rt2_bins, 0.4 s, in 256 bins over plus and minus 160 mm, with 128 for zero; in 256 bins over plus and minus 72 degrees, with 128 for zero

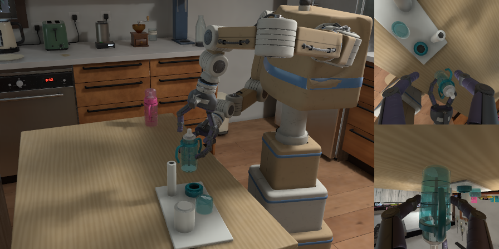R 428 110 66, 64 61 -47, -69 73 0, 55, tips 0 -38 146, 0 33 146. L 438 224 192, 22 -7 -97, 82 -53 23, 73, tips 0 45 146, 0 -45 147. Base. Camera 611 1265 659, -13 -91 -38, -99 14 1

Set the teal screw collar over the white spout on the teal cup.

0 128 128 128 128 128 128 173 128 128 128 128 128 128 130 157 98 124 143 197 106 128 128 128 128 128 128 128 128 128
